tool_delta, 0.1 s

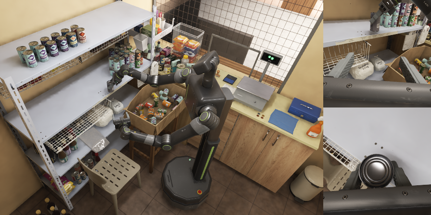R -341 1255 1499, -64 77 -5, -9 -1 100, 52. L -215 1271 1183, -31 14 94, 95 0 31, 90. Camera 2436, 5 70 71, 100 -7 0

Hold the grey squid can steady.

R487450491510500488490 L500500500
